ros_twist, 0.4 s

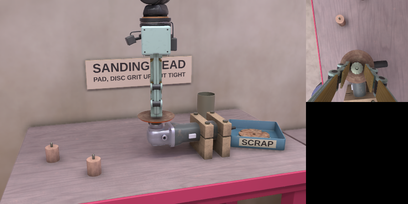R 659 -490 167, 0 0 -100, -23 -97 0, 48. Camera 891 392 437, -23 -93 -27, -97 25 -1

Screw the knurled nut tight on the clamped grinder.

twist: {linear: {x: 0.000, y: 0.000, z: 0.000}, angular: {x: 0.00, y: 0.00, z: 1.53}}
gripper: {position: 0.048}
